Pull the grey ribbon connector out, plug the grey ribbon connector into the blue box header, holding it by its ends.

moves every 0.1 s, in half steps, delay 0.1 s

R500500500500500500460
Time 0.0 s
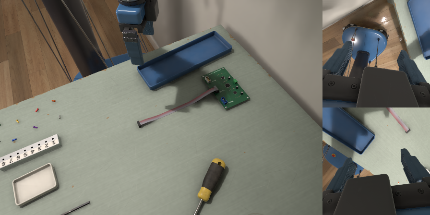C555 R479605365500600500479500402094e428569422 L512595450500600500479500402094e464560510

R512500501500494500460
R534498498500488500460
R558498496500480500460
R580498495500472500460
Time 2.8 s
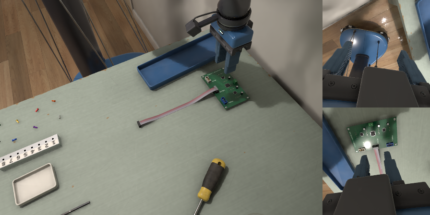C555 R529624362500600500540500408032e462570406 L512616450500600500479500402094e464580510

R500538500e500540500 L500538500e500540500
R500530500e500540500 L500532500e502538498
R500518500e500530500 L500518500e502530498
hold
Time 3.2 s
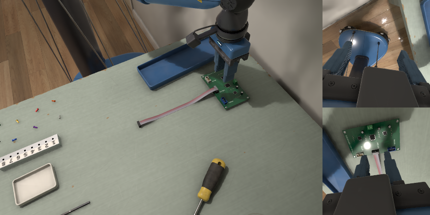C555 R529631362500600500540500408032e462578406 L512623450500600500479500402094e464588510

hold
hold
R498500502
hold
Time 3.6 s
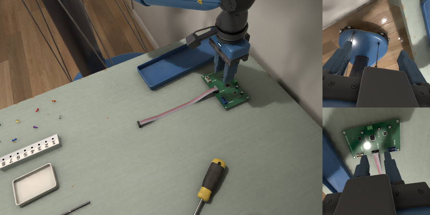C555 R529631362500600500540500408032e462578406 L512623450500600500479500402094e464588510

R496508500
R486522497
R480536497
R484542499
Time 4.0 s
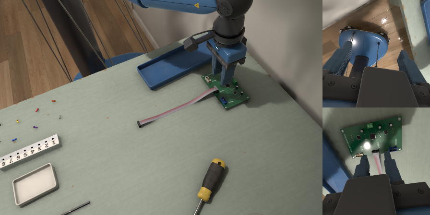C555 R527636361500600500540500408032e460580406 L512623450500600500479500402094e464588510

R488540499
R494530500500498500500
R498522500
R498516500
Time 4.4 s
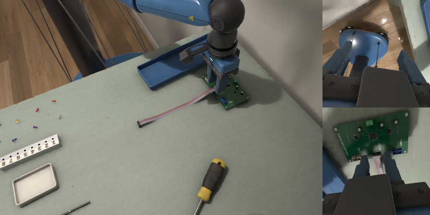C555 R525643361500600500541500409032e459580407 L512623450500600500479500402094e464588510

R498510500
hold
hold
hold
R500498500500500500468
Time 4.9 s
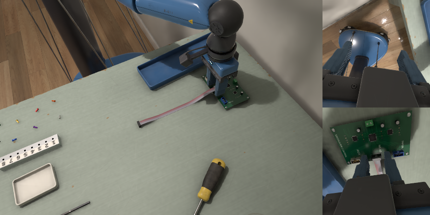C555 R525644361500600500541500409032e459580407 L512623450500600500479500402094e464588510

hold
hold
R500500500
hold
hold
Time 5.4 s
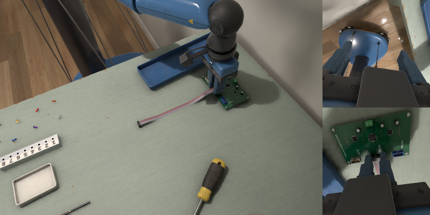C555 R525644361500600500541500409016e459580407 L512623450500600500479500402094e464588510

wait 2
R500494502
R500488502
R500480502
R500474500
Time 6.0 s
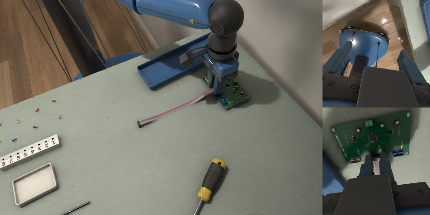C555 R525643361500600500541500409016e459581407 L513623450500600500479500402094e464588510

R504472492
R507482482
R514494469
R517502459
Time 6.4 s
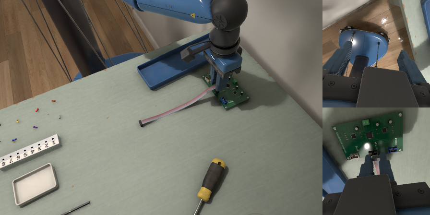C555 R527639358500600500541500409016e462577404 L512623451500600500479500402094e464588510

R516506463
R511508477
R505508488
R500506494
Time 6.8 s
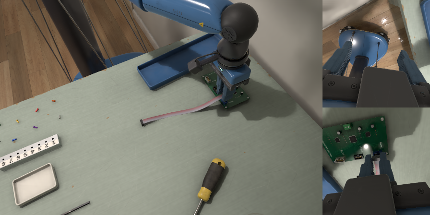C555 R529641352500600500541500409016e466572399 L512623450500600500479500402094e464588510

hold
R500502500
hold
hold
